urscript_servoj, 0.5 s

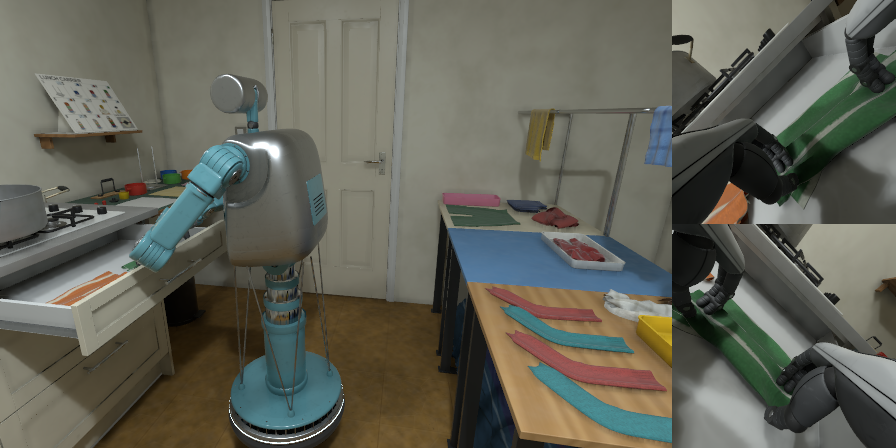R joints 52 29 -79 111 6 -81 78, 475 -77 786, 11 0 -99, 99 3 11, 32, tips 15 23 124, 21 70 125, 4 71 125. L joints 43 27 -66 108 2 -81 70, 490 93 783, 10 0 -99, -99 -4 -10, 12, tips 16 -35 122, 20 -61 124, 4 -63 124. Torso joints 280. Base. Camera -461 1181 1322, 20 -94 -29, -98 -21 0
servoj([0.9015, 0.5077, -1.3744, 1.9321, 0.0968, -1.4124, 1.3661]) # right
rq_move(170) # right
set_thumb([0.015, 0.023, 0.124]) # right
set_index([0.021, 0.070, 0.125]) # right
set_middle([0.004, 0.071, 0.125]) # right
servoj([0.7471, 0.4703, -1.1534, 1.8901, 0.0385, -1.4224, 1.2214]) # left
rq_move(224) # left
set_thumb([0.016, -0.035, 0.122]) # left
set_index([0.020, -0.061, 0.124]) # left
set_middle([0.004, -0.063, 0.124]) # left
set_torso([0.280])
set_base([0.000, 0.000, 0.0000])

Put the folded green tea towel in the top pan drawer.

servoj([0.9137, 0.5113, -1.3608, 1.9614, 0.1161, -1.4417, 1.3550]) # right
set_thumb([0.015, 0.024, 0.124]) # right
servoj([0.7592, 0.4720, -1.1417, 1.9173, 0.0561, -1.4530, 1.2100]) # left
rq_move(209) # left
set_thumb([0.015, -0.030, 0.124]) # left
set_index([0.021, -0.062, 0.125]) # left
set_middle([0.004, -0.063, 0.125]) # left
set_base([0.000, 0.000, -0.0001])
